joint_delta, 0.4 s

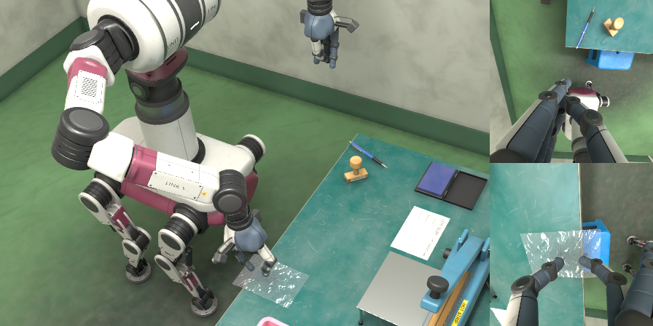R joints 119 55 47 93 -88 -52 -143, 614 -387 33, 17 -1 -98, -98 0 -17, 23, tips 0 -21 145, 23 102 129, 0 19 147, -23 102 129. L joints 152 22 45 108 -49 -62 147, 518 120 243, 0 0 -100, 0 -100 0, 0, tips 0 -14 142, 23 -9 156, 0 -27 158, -23 -9 156. Torso joints 146. Camera 1226 -1113 1268, -46 56 -69, 83 54 -12

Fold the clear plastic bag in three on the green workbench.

R513522489536462520530502t500499500i500500499m500501500r500500499 L501500500501500501501500t500483485i500500500m500510499r500500500
